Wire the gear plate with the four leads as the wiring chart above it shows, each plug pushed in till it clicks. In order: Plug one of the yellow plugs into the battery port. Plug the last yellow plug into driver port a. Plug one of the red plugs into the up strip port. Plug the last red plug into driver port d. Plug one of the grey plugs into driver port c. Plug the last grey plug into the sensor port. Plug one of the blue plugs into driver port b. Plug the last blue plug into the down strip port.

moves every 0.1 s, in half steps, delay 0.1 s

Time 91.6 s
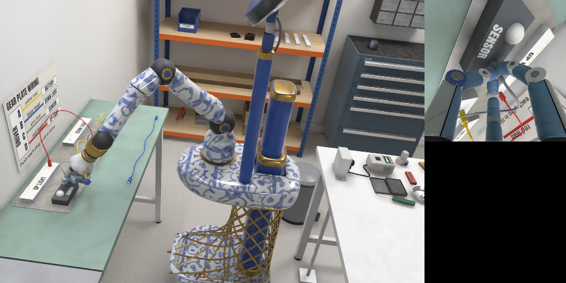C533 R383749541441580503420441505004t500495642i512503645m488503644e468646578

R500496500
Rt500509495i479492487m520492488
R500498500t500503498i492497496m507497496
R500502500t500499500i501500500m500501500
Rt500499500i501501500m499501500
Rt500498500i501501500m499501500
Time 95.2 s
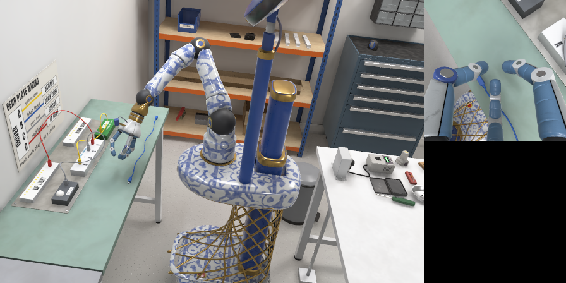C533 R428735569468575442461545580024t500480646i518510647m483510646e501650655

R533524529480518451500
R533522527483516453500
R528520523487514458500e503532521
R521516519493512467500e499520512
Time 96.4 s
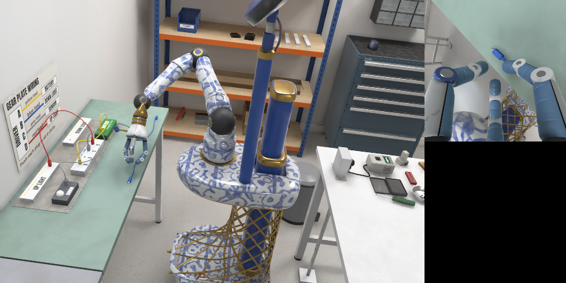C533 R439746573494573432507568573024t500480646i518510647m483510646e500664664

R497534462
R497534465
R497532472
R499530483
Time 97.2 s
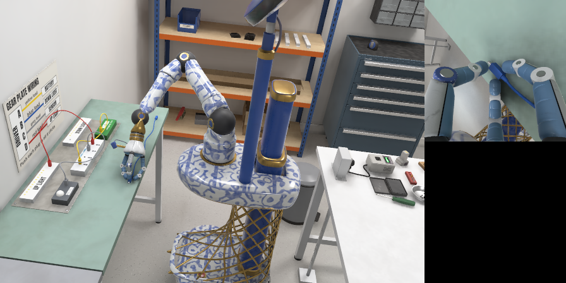C533 R438758564493573432507568573023t500480646i517508646m483508646e486667658

R500508500t500504501i496500501m503500501
Ri496501501
R501506498t500504500i496501501m503502501
Rt500506500i495501501m504501501
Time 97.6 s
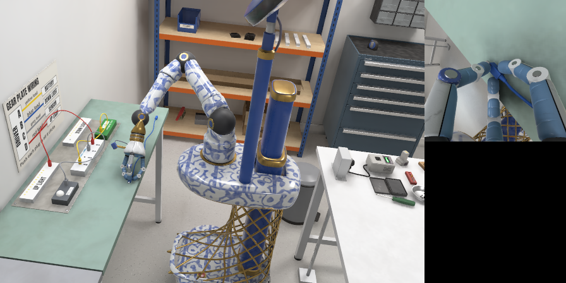C533 R438759564493573432507568573015t500484647i514504646m486505645e486668658

R499506497
R498506499t500501499i498503500m500504500
R499508497t500506496i490499495m509499496
R499508497t500514491i482494489m518495490
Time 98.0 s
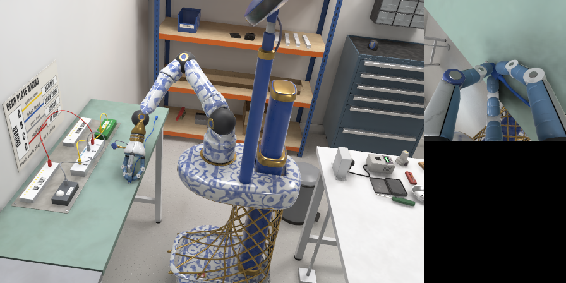C533 R438759564493573432507568573010t500487647i512502646m487503645e486668659

R499508497t500518489i478492485m523492486
R500506500t500517490i478492486m521493487
R500496500e504504505
R500484500e507492500
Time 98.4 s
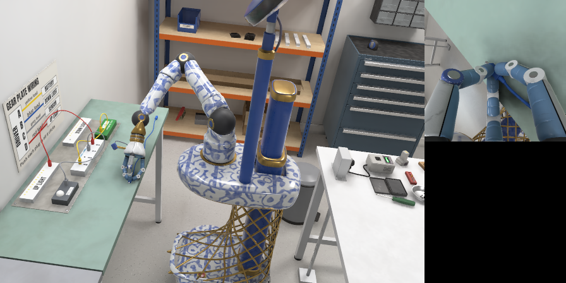C533 R439759564493573432507569572006t500490645i511502644m489502644e485668659

R500474500t500512493m521492487e511484498
R500470500t500509495i477491485m522491486e513484499
R500466500
R500468500
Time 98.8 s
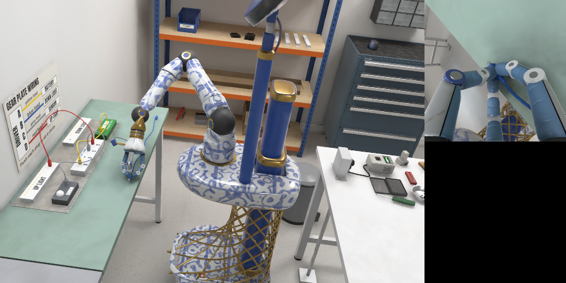C533 R438754564493573432507568573004t500494643i511502645m489503644e488666659

R500480500
Rm523492485
hold
Rt500508496i476492484
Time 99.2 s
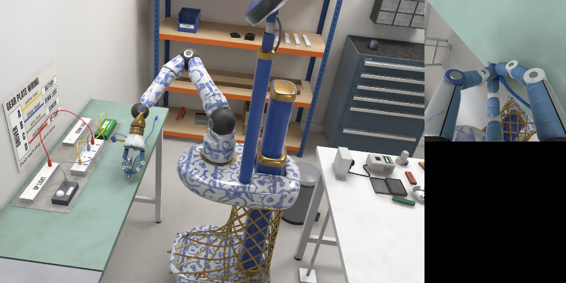C533 R438750564493573432507568573004t500494643i511502645m489503644e490664659

R499496502t500509495i474491482m525491483
R489476505t500510494i473490481m526491482
R482458509499498502500m527491481
R479458510502496511500i473490480
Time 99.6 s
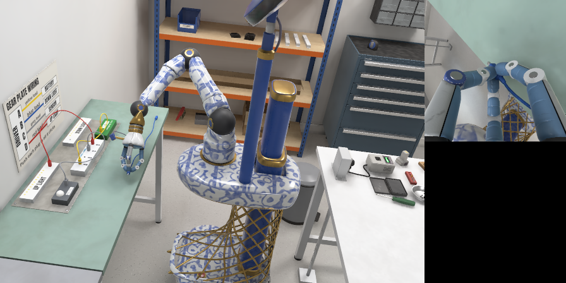C533 R437747564493573432507568573003t500494643i511502645m489503644e490663659

R479468510505492522500
R476472511507488533500i472491480
R474472514511486541500t500510495
R471474515515484543500e522478495
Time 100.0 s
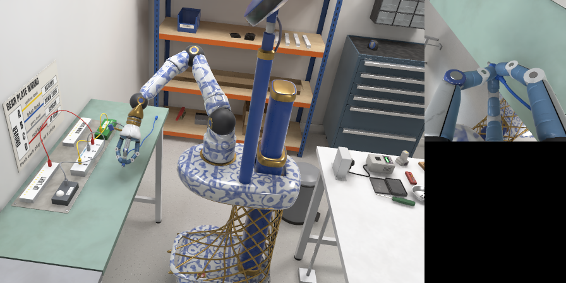C533 R432740567484574434489565575003t500494643i510503645m489503644e495660659

R467476514518482545500t500509495m528491481e517478492
R464480515522482543500m528491480e513470484
R465482517523484542500
R465484517527484539500
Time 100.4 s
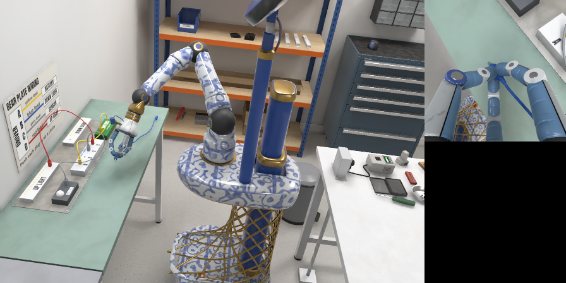C533 R424735571468575442459544580003t500494643i510503645m489503644e498654657

R465486517530482539500t500508495i471491479
R461488515533482537500
R462490518535482535500
R462492518537482532500t500508496m529492480
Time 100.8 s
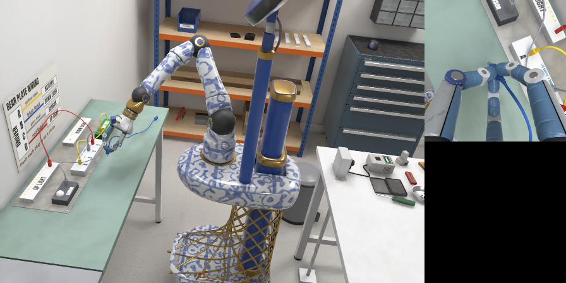C533 R415732575454576454440512579003t500494643i510503645m489503644e499644648

R460492517539482528500
R457494517541482525500t500507496m529492479
R459496518543482521500i470491478
R461496520544482520500
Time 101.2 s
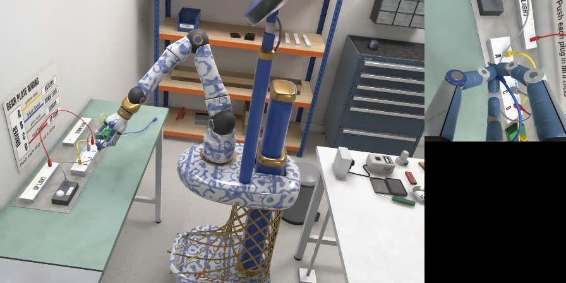C533 R406731579444577468430477567003t500494643i510503645m489504644e497634632

R459496518547482516500m529492480
R459498518547480512500t500507497i471492479e479486419
R459502518547480509500t500506497e476498446
R459508518546482507500i470492478m529492479e468508465
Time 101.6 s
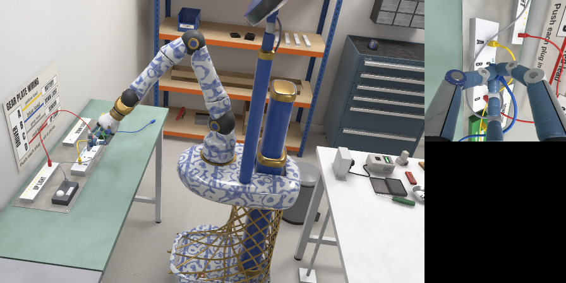C533 R396731584438578487425447539003t500494643i510503645m489504644e492628610

R462514513545482504500e463516480
R469520511542484502500e463520487
R478526507534488499500
R485534504520492499500
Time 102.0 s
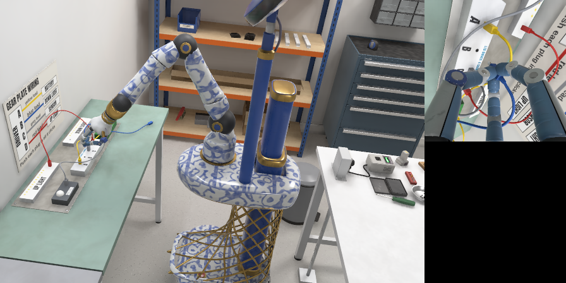C533 R389735586438578503422438512003t500494643i510503645m489504644e484632606

R491538503507498500500t500505497
R497526501
hold
Rt500505498
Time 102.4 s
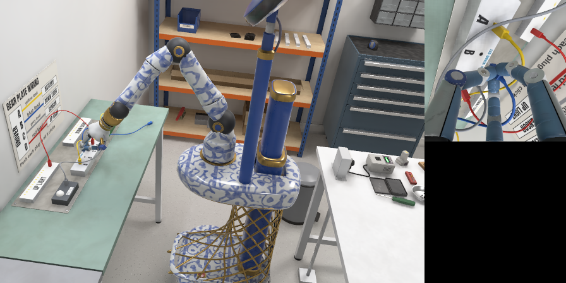C533 R387740587438578505422438509003t500494643i510503645m489503644e480635606

Rm530493479
Rt500504498
R500502500t500505497i468491475m532491475
R499512502501500498500t500506497i467490474m533490474
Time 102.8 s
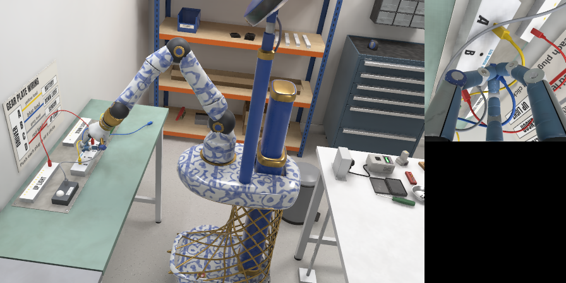C533 R387740587438578505422438509003t500494644i510503645m489504644e480635606

R498522503501500496500m532491475
R499524502i468491475m531492476
R500518500
R500512500t500505497m532492476
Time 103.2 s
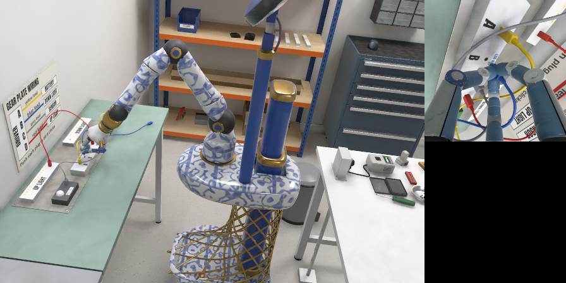C533 R387745587439579505421439509003t500494644i510503645m489504644e477637607

R500510500t500505498
R500508500
R500510500t500504498i468492475
hold
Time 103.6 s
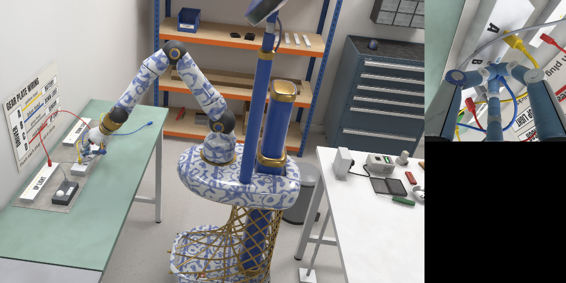C533 R387747587439579505421439509003t500494644i510503645m489504644e476638607

hold
hold
R497510501i467491474m532491475
R497518501m533491474
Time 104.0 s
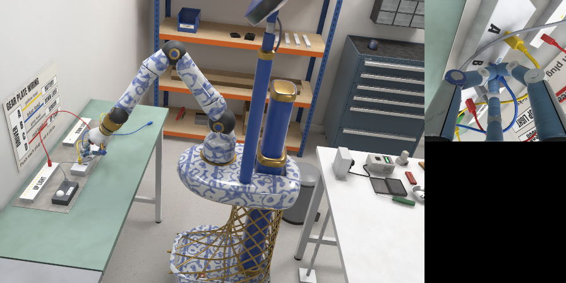C533 R387747587439579505421439509003t500494643i510503645m489504644e476638608

R497522501
R496522502
Rt500516489i472487479m526487480
hold
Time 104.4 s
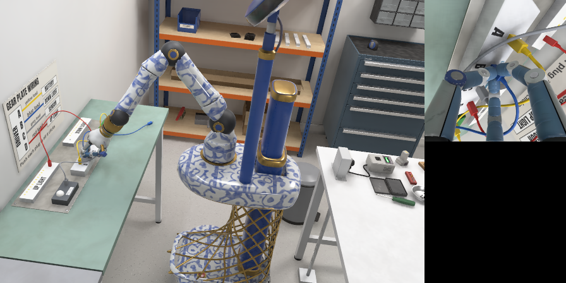C533 R388749587439579505422438509003t500495642i510504644m489504644e474640608

Rt500515490
R493514503
R493512503t500513491i473487480m526487481
R496502502t500512492m525487482
R499494502i474488481m525488482
R500494500
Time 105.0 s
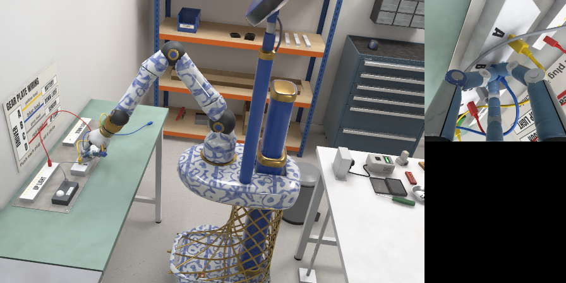C533 R388749587439579505421439509002t500496642i511503644m489504644e475639608

Ri475490482m525490483
hold
R500496500
Rt500509494i480492488m519492488
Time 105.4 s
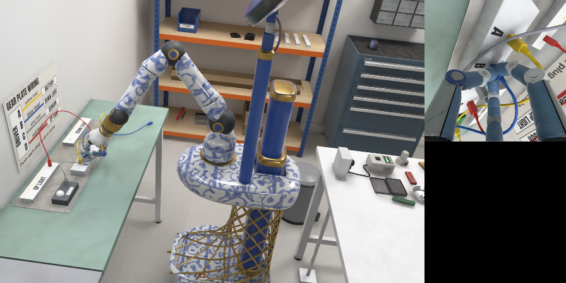C533 R388748587439579505421439509002t500495642i511502644m489503644e475639608

R500498500t500503498i493497496m507497496
R500502500t500499500i501500500m499500500
Rt500499500i501501500m499501500
Rt500498500i501501500m499501500
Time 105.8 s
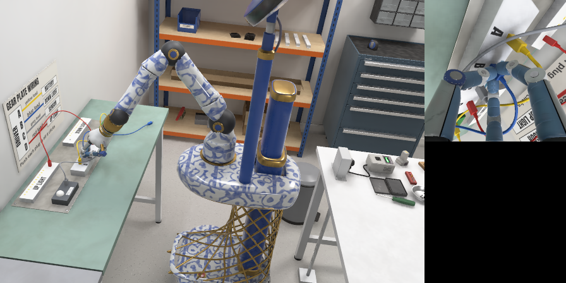C533 R388748587439579505421439509007t500493642i513503645m487504645e475639608

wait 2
Ri500500499
hold
R504494501t500497500i503502499m497502499
R512484501
R520472499i502501500m498502500
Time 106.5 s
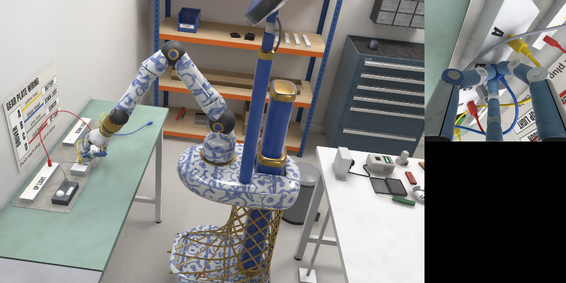C533 R388748587439579505421439509011t500491642i514504644m485505644e476638608

R526462498t500495502i502503501m499502501
R535454497t500493503i502504502m499503502
R543442497t500492503m499503502
R539448509508498498500i501503502
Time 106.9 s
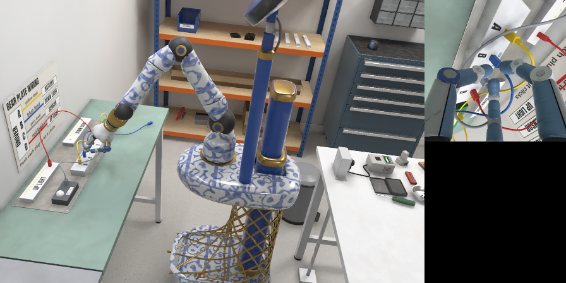C533 R394740586439579505421439509017t500486644i516507645m484507645e484632606

R529470532522494493500t500497502
R527484554533490486500t500498501
R528486566539490480500m500501501
R532486574543490475500
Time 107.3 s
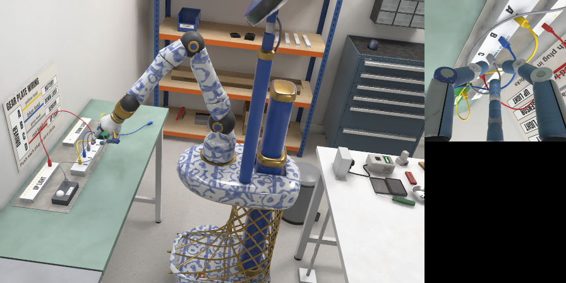C533 R402732595444581516418444494024t500480646i518510647m483509646e495626603

R533488577546488470500
R532490579542488465500
R532494579539488459500
R532500579536488457500
